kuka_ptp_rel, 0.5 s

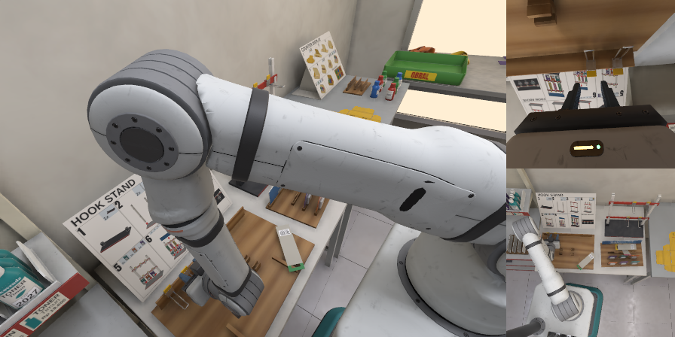R joints -38 65 126 28 -66 5, 520 235 821, 83 10 -55, -13 99 -1, 38. Torso joints 607. Base. Camera 155 319 1415, 56 -53 -64, -73 -67 -8

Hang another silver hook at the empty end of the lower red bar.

PTP_REL {A1 -0.10, A2 1.44, A3 -1.56, A4 -0.02, A5 -0.03, A6 0.10}
